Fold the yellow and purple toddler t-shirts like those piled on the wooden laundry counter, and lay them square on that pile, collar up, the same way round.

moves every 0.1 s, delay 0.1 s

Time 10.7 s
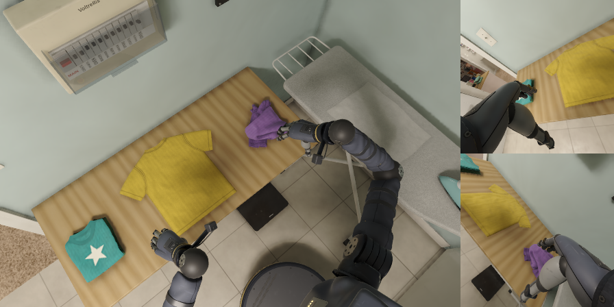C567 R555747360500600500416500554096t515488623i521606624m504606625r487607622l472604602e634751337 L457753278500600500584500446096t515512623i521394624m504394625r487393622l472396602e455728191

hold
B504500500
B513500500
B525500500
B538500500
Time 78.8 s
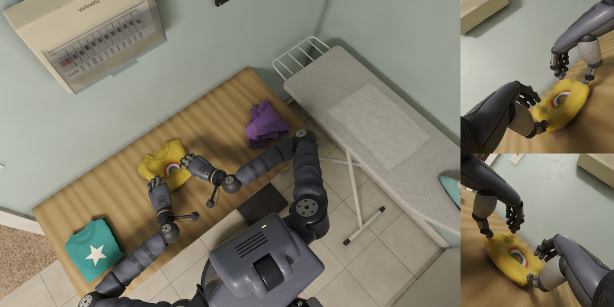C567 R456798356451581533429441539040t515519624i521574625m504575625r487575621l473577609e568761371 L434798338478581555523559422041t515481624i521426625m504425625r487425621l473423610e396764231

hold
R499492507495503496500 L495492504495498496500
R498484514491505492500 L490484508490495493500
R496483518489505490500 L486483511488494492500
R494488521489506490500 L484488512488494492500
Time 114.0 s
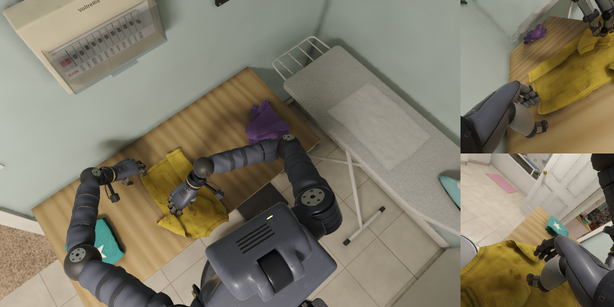C567 R457792316490599491428487432041t515519624i521575626m504575625r487575621l472577609e551754361 L405799347502600502424503435042t515482625i521425625m504424625r488424622l473422609e400722262

R498502501489502512500
R498503502490502512500
R499503501490502512500
R499504501489502512500
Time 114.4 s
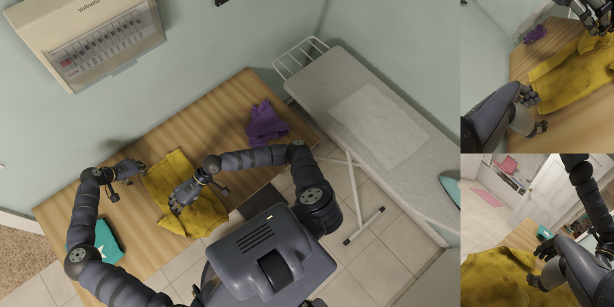C567 R455793316472593476431463438041t515519624i521575626m504575625r487575621l472577609e561759358 L405799347502600502424503435042t515482625i521425625m504424625r488424622l473422609e400722262

R498505500489502512500
R498506500490502512500
R498508500490502512500
R498509500490502511500
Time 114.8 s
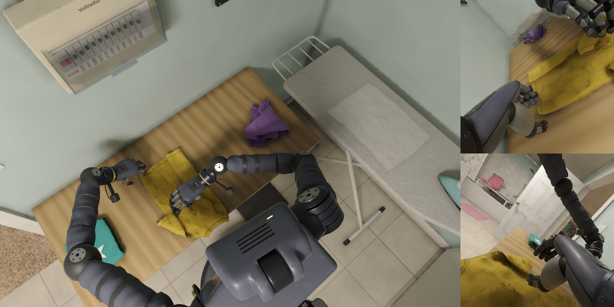C567 R454795315456582463438442448041t515519624i521575626m504575625r487575621l472577609e567766350 L405799347502600502424503435042t515482625i521425625m504424625r488424622l473422609e400722262

R499506499494502507500
R500502499498501503500
hold
hold
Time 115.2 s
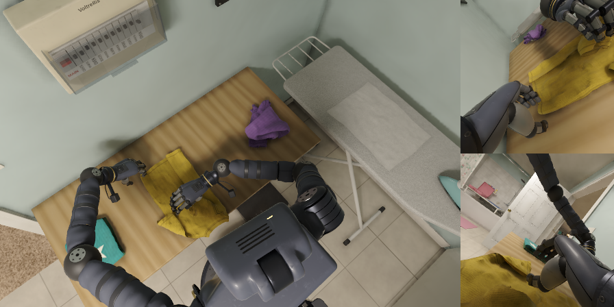C567 R454796315448574458442433454041t515519624i521575626m504575625r487575621l472577609e569772343 L405799347502600502424503435042t515482625i521425625m504424625r488424622l473422609e400722262

R495504497 L502504501
R491508493e491502499 L504508502500501500500
R490510492 L504510502501502499500
R491511493 L503510501
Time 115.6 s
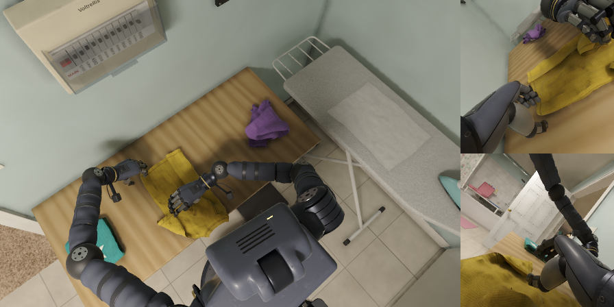C567 R451799313448574458442433454041t515519624i521575626m504575625r487575621l472577609e567772343 L406801347503600502424504435042t515482625i521425625m504424625r488424622l473422609e401723263

R492512493 L503510501
R493512494 L503509501500501500500
R493512494 L502510501
R492511493 L501510500501501500500
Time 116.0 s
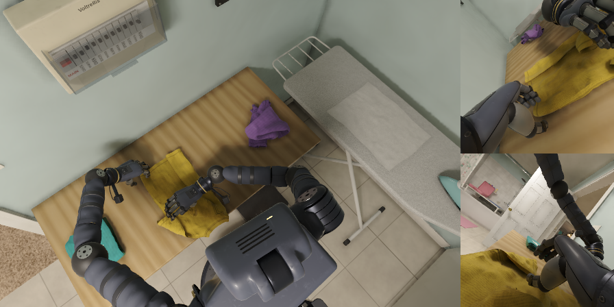C567 R448804310448574458442433454041t515519624i521575626m504575625r487575621l472577609e563774340 L407805348504600503423505437042t515482625i521425625m504424625r488424622l473422609e403727264

R490507492 L500511500
R489503491 L500511500
R488500490 L500510500
R489500491 L500509500
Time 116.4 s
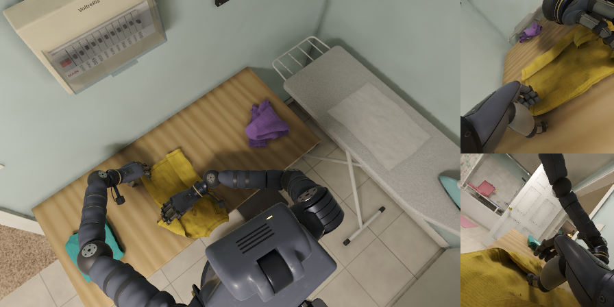C567 R443807307448574458442433454041t515519624i521575626m504575625r487575621l472577609e559776337 L407810348504600504422505437042t515482625i521425625m504424625r488424622l473422609e405730265

R493499494 L500506500
hold
Lt499500500
hold
Rt500505500i500494499m500496500r500496500l500496500 Lt499496500i500504500m500505500r500504500l500504500
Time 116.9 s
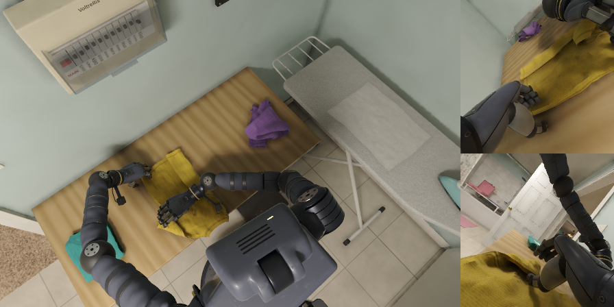C567 R441806305448574458442433454041t515519624i521575626m504575625r487575621l472577609e556777336 L407812348503600504422505437042t516482624i521425625m504424625r488424622l473422609e406732266

R499502500t500506500r500495500l500495500 L501502500t499495500r500505500l500505500
R499503500i500494500m500496500l501495500 L502503502500500499500i500504500m500505500r500505500l500505500
R499503500t500504500i500496500m500496500r500495500l501495500 L503503503t500494500i500504500m500505500r500505500l500505500
R499503500t500503500i500496500m500496500r500495500l500495500 L504503503i500504500m500505500r500505500l500505500
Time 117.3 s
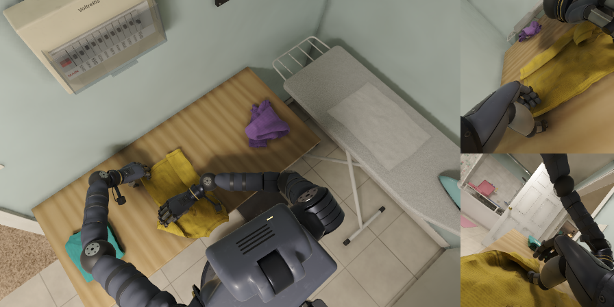C567 R441807304448574458442433453030t515524624i521568625m504570625r487570621l472572609e555777336 L407811348504600503423505437036t515481625i521429625m504430625r488429622l473427609e406732266

Rt500503500i500495500m500496500r500495500l500495500 L505503503t500494500i500504500m500506500r500505500l500505500
Rt500504500i500496500m500496500r500495500l500495500 L505503503t500493499i500504500m500506499r500505500l500505500
Rt500504500i500496500m500496500r500495500l500495500 L505503503t500492499i500504500m500506499r500505500l500505500
Rt500504500i500495500m500496500r500495500l500495500 L504503502i500504500m500505500r500505500l500505500
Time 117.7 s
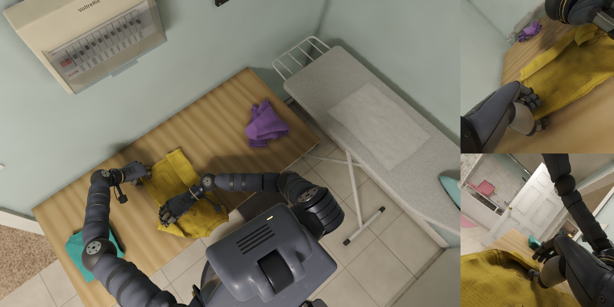C567 R440808304448574458442433454021t516528624i521563625m504565625r487564621l472565609e555777335 L409811349503600503422505437026t515477625i521435625m504437625r488436622l472434609e407732267

Rt499504500m500496500r500495500l500495500 L504503502t500494500i500504500m500504500r500505500l500505500e502499504
R499500500t499504500i500495500m500496500r500495500l500495500 L504503502t500495500i500504500m500504500r500505500l500505500
Rt500504500i500495500m500496500r500495500l500495500 L504503503t500494500i500504500m500505500r500505500l500505500
R499500500t500504500i500495500m500496500r500495500l500495500 L504503503t500493499i500504500r500505500l500505500
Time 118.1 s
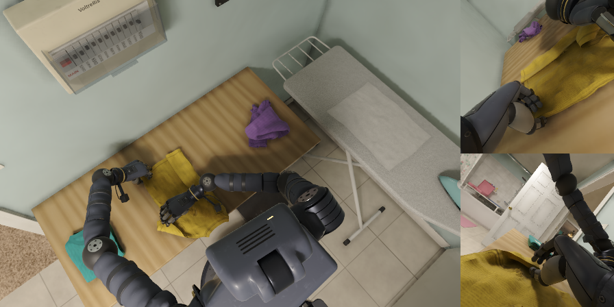C567 R440808304448574458442433454011t515533624i521558625m504560625r487557622l472559609e555777335 L410812350504600503423505437017t515473625i521440625m504442625r488442622l472440609e407731268

Rt500504500i500495500m500495500r500495500l500495500 L504503502t500493499i500504500m500505500r500505500l500505500
Rt500504500i500495500m500495500r500495500l500494500 Lt500493500i500504500m500505500r500505500l500505500
R500500500t500505500i500495499m500495500r500495500l500494500 Li500504500m500505500r500506500l500505500
Rt500505500i500494499m500495500r500495500 Lt500494500i500504500m500505500r500506500l500505500
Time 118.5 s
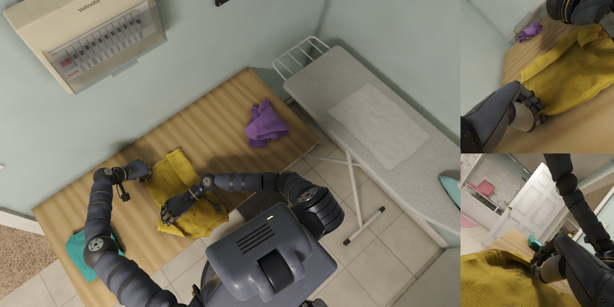C567 R440808304448574458442433454001t515537624i521552626m504555625r487551622l472552609e555777335 L411812351504600504422505437006t515468625i521445625m504448625r488448622l472446609e408731269

Rt500506500m500495500 Lt500492499i500505500m500505500
Rt500507500m500494500 Lt501491499i500505500
Rt500505499i499498499m500498499 Lt501491499i500506499l501501500
Rt501518493i498490496m500496497 Lt501490497i499505498m500503499
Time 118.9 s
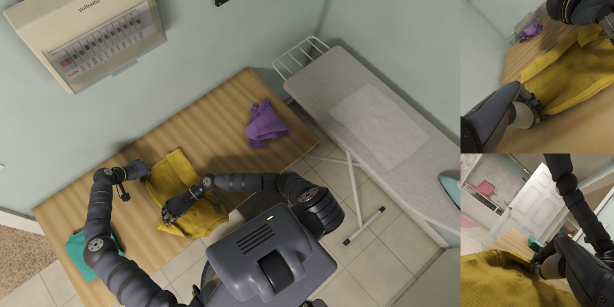C567 R440808304448574458442433454000t515538626i522551626m504550626r487547622l472549609e555777335 L411811351504600504422505437001t514465626i522448626m504452626r488453622l472450609e408731269

Rt503530487i497483493m501493496 Lt503476491i498512495m501506496
Rt505538481i497478490m501491496 Lt504464484i498519492m501510495
Rt506534482 Lt505461481i498521490m501511494
Ri494483492m500491495
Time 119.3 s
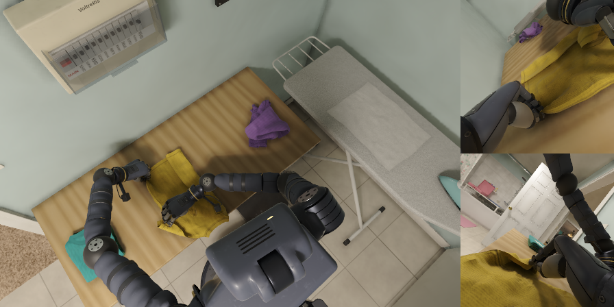C567 R440808304448574458442433454000t514548623i524548625m505550626r487547622l472549609e555777335 L411812351504600504422505437000t515463625i520448626m502452626r488453622l473451609e407731269

Rt506528484m500490494
hold
hold
Ri497485492
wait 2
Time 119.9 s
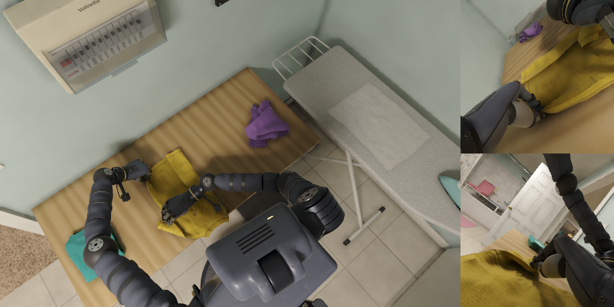C567 R440808304448574458442433454000t512550622i521545624m503551626r487547622l472549609e555777335 L411811351504600504423506437000t517463625i521448626m508451626r488453622l473451609e408731269

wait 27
R502490502501501499500 L501498499498501502500
R505480503501502498500e508491517 L502493500497501503500
R507477505501503498500e511488520 L503490502497500504500
R509479507502504498500 L504490503497499504500
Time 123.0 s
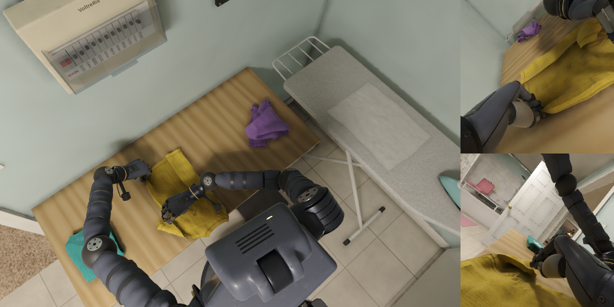C567 R441803305448575459440434454000t512550622i522545624m503551626r487547622l472549609e557775339 L411810351502600502422503438000t517463625i521448626m508451626r488453622l473451609e407729269

R512481508502505499500 L504490503497500504500
R515484509501506499500t502493502i500506502m501500500r500504500l501504500 L505492504497500504500
R517486509500507499500 L506492505497500503500
R518488510500508499500t501497500i501503501 L507493505497500504500
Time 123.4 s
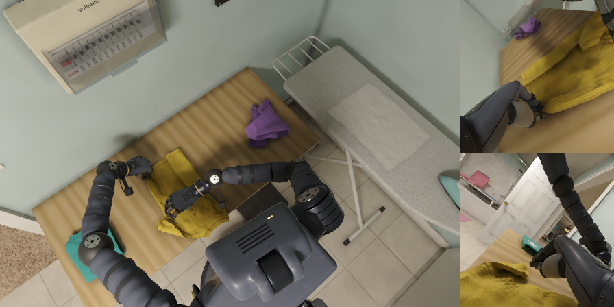C567 R446795308447578465436437457000t512549622i522546624m503551626r487548622l472550609e564770346 L413806352496600497422495437000t517463625i521448626m508451626r488453622l473451609e407725271

R518492510500508499500t501498500i501502501l500501500 L507494506497500504500
R518495509501508499500 L508495506497500504500
R518498508501508499500t501499500i501502501m500498500 L508496506497500504500
R517500508500508500500t500498500i501503501m499499500 L509497507497500504500
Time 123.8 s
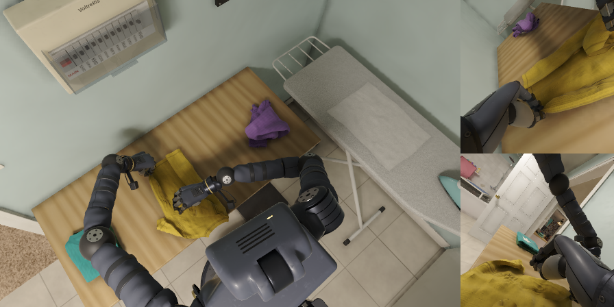C567 R454792313445579472430438465000t512547622i522547625m503552626r487551622l473553609e574766349 L415804355490599493423488438000t517463625i521448626m508451626r488453622l473451609e408721275

R516502508500508500500t500497500 L509498507497500504500
R516503508500508500500i501503501 L508499507497500503500
R516504508500509500500t500498500 L508501506497500503500
R516505508500509500500 L508502506497500504500e512495514
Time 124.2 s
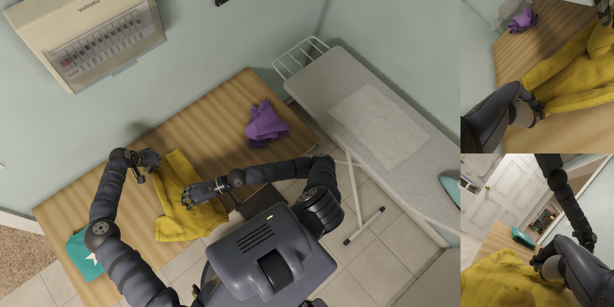C567 R461792317442579479426438473000t512547621i523548625m502552626r487551622l473553609e584764347 L419803358485598488424481438000t517463625i521448626m508451626r488453622l473451609e412719279

R515505507500508500500i501503501 L508503506497500504500e513496513
R515506507500508500500 L507504506497500504500
R515507507500508501500 L506506504497500504500
R515509507500508501500 L505506504497500504500
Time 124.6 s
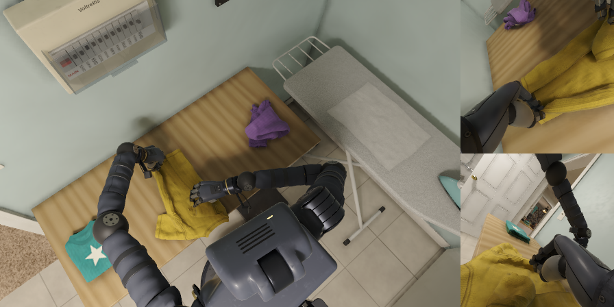C567 R467794321440579487423438483000t512546621i524550626m502552626r487551622l473553609e593765339 L422804360479596483425474439000t517463625i521449626m508451626r488453622l473451609e417719285

R514512506500508501500 L504507504497500504500
R514514506500509501500t499500500 L504508503497500504500
R514516506500509502500 L503509502497500504500
R513515505500508501500i500499500m501499499 L502508501497500503500
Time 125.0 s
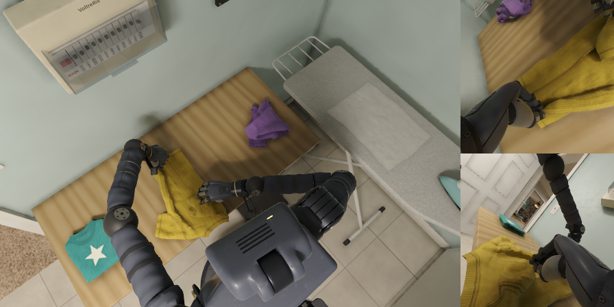C567 R474799324437578494423437493000t512546621i524550626m502552626r487551622l473553609e601766331 L424807361474594479427466441000t517463625i521449626m508451627r488453622l473451609e423721289

R508510503 L501505501
L501502500500500501500
hold
R500500500500500500500 L499500500
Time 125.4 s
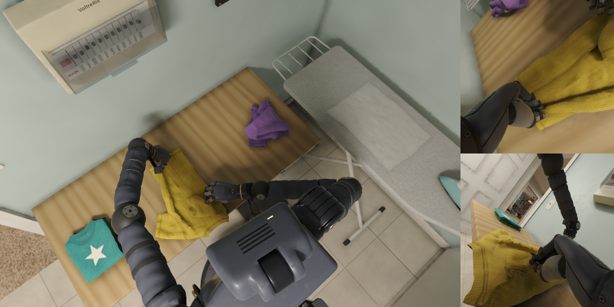C567 R477803326436577499423436499000t512546621i524550626m503552626r487551622l473553609e604766326 L425809362471593477428463442000t517463625i521449626m508451627r488453622l473451609e427723291

Ri499500500
hold
R500500499i499499500
hold
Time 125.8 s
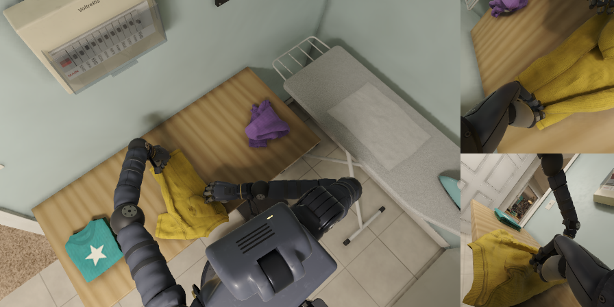C567 R477803326436577499423436499000t512546621i523550626m503552626r487551622l473553609e604766326 L424809362471593477428463442000t517463625i521449626m508451627r488453622l473451609e426723291

L500500499
Rm500499500 L500499499
hold
hold
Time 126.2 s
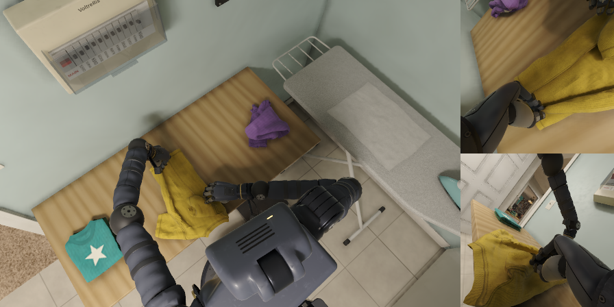C567 R477803325436577499423436499000t512545621i523549625m503552626r487551622l473553609e604766326 L424809362471593477428463442000t517463625i521449626m508451627r488453622l473451609e426722290

hold
R493485497500497496500t500497501i500502501m500501500r500502500l499502500
R486472493501493491500t499486502i502513503m498513502r500512501l499508501
R482475491501491489500t499474502i501522502m499518501r500523501l499519501
R481485490502491489500t500474501i500519500m500521500r501518500l500521500
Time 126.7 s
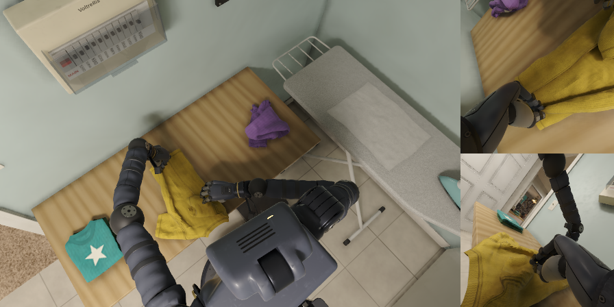C567 R475797324441581496419441494000t512542622i523553626m502555627r487554622l472556610e601770324 L424809362471593477428463442000t517463625i521449626m508451627r488453622l473451609e426722290

R478493489502491489500t501483500i499516499m502514498r501509499
R476498488503491489500t502493500i498509499r500507499l501509499
R474499487503491490500m501503499
R472499485503490490500i499502499
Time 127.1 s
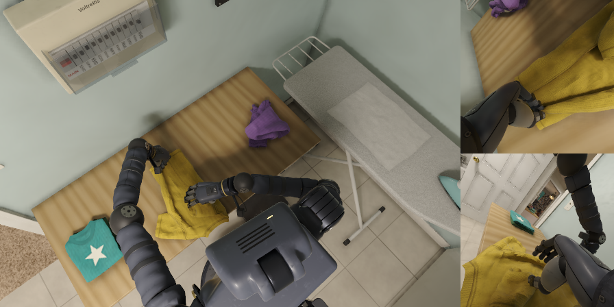C567 R466794319456589492413455481043t512517623i523575627m503576626r488573622l472577610e585776328 L424809362471593477428463442000t517463625i521449626m508451627r488453622l473451609e426722290

R471499485503490490500t501500500
R470499484503491490500
R469499484503491490500t501500501i499500500
R468499484503490490500
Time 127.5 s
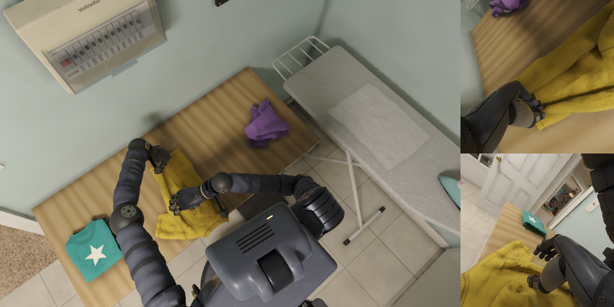C567 R454794312471595491411470467045t513517624i522576626m503577626r487577622l472579609e564778333 L424809362471593477428463442000t517463625i521449626m508451627r488453622l473451609e426722290

R469499484504490490500t501501501
R469500484504491490500t501501500
R470507483504493490500
R470516483505494491500
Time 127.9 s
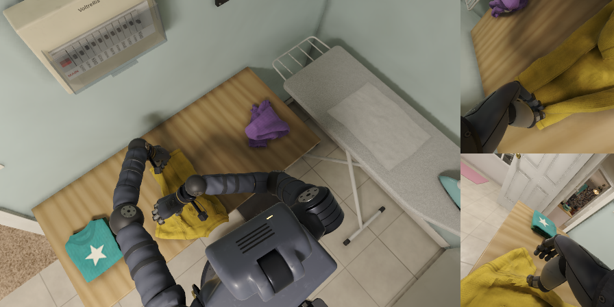C567 R441794306488599494413486453044t514517625i521576626m503577626r487577622l472579609e540775335 L424809362471593477428463442000t517463625i521449626m508451627r488453622l473451609e426722290

R471523483506494491500
R475526485505495492500
R485521491503497496500e480492496
R495515497e495495504
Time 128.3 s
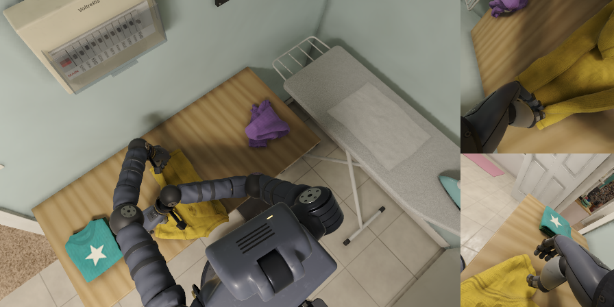C567 R429803299502600501417502445044t515517624i521576626m503577626r487577622l472579609e522770331 L424809362471593477428463442000t517463625i521449626m508451627r488453622l473451609e426722290

R501512501
R502511501
R501511500
R500511499
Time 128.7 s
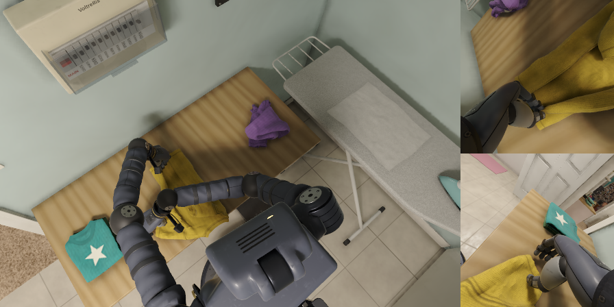C567 R428809298503600502417503444044t515517624i521576626m503577626r487577622l472579609e521769331 L424809362471593477428463442000t517463625i521449626m508451627r488453622l473451609e426722290

R500507500
hold
hold
R501501501t500505500i500494500m501494500r500495500l500496500
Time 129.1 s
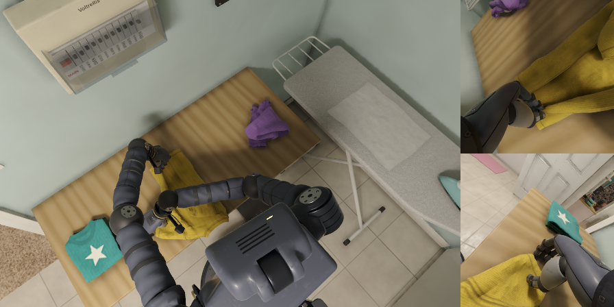C567 R428812298502600502417503444044t515517624i521576626m503577626r487577622l472579609e522770331 L424809362471593477428463442000t517463625i521449626m508451627r488453622l473451609e426722290

R502502502
R503502503i500493499m500494499r500495500l500496500
R504503503t500504500i500493499m500494499r500495500l500496500
R504503502t500504500i500493500m500495500r500495500l500496500
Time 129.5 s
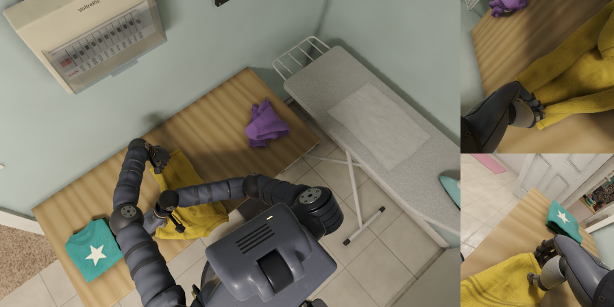C567 R429812299502600501417503444035t515522624i521572626m504571625r487572622l472575609e523770331 L424809362471593477428463442000t517463625i521449626m508451627r488453622l473451609e426722290

R504502502i500495500m500496500r500495500l500495500
R505502503t500504500i500495500m500496500r500495500l500495500
R505503503t500504500i500494500m500495500r500495500l500495500
R504502503t500504500i500494500r500495500l500494500
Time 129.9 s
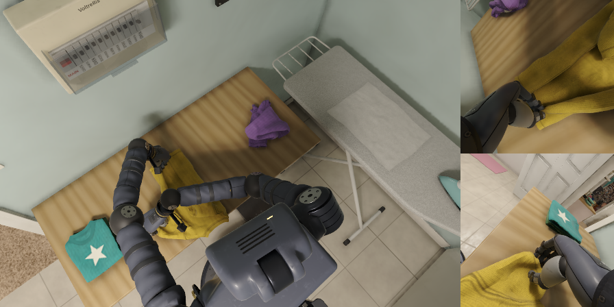C567 R430812299502600501417503444025t515526624i521567626m504565625r487566622l472569609e524770332 L424809362471593477428463442000t517463625i521449626m508451627r488453622l473451609e426722290

R504502503t500504500i500494499m500495500r500495500l500494500
R504503503t500504500i500493499m500495500r500495500l500494500
R504502502t500503500i500494500m500495500r500495500l500494500
R503502501t500503500m500495500r500495500l500494500
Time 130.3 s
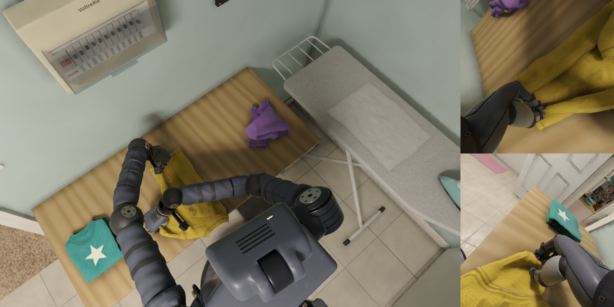C567 R431812301502600502417503444012t515532624i521560625m504559625r487560622l472562609e526771333 L424809362471593477428463442000t517463625i521449626m508451627r488453622l473451609e426722290

Rt500502501i500495500m500495500r500495500l501494500
Rt500503501i500494500m500495500r500495500l501494500
Rt500504500i500493499m500495500r500495500l500494500
Rt500506500i500493499m500495500r500495500l500494500
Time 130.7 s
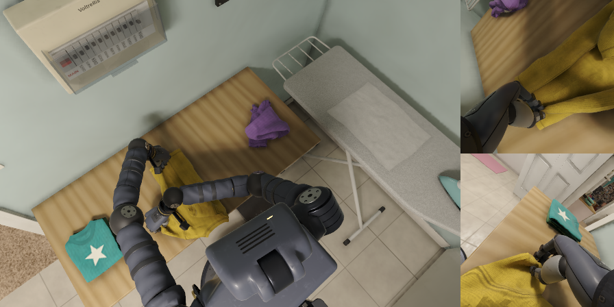C567 R432812301502600502417503444003t515535625i521554626m504553625r487554622l472554610e526771333 L424809362471593477428463442000t517463625i521449626m508451627r488453622l473451609e426722290

Rt500507500m500495500r500495500
Rt500503499i499498499m500499499
Rt502517494i498490496m500494497
Rt503529487i498483493m501491495
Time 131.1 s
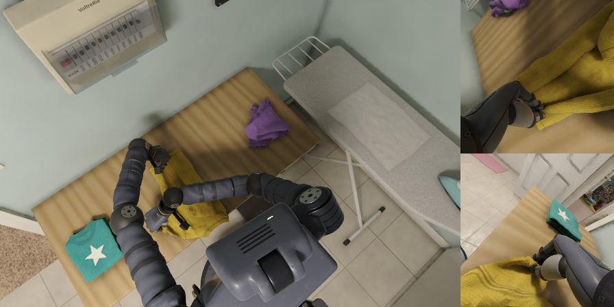C567 R432812301502600502417503444000t515537626i522552626m504550626r487548622l472549610e526771333 L424809362471593477428463442000t517463625i521449626m508451627r488453622l473451609e426722290

Rt505537481i498478490m501488494
hold
hold
R504493502499500501500
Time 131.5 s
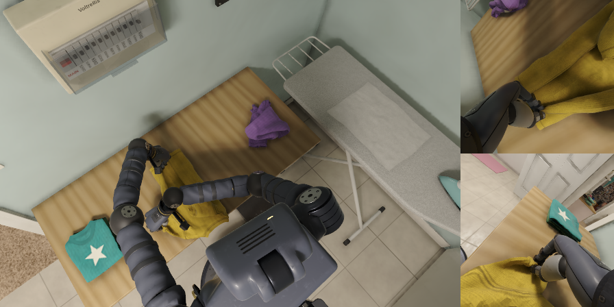C567 R432812301502600502417503444000t515538625i520550626m507549626r487547622l472548610e526771333 L424809362471593477428463442000t517463625i521449626m508451627r488453622l473451609e426722290

R507483504497500503500m497489494
R509478505496500505500
R510477506496500506500
R512479508496500506500
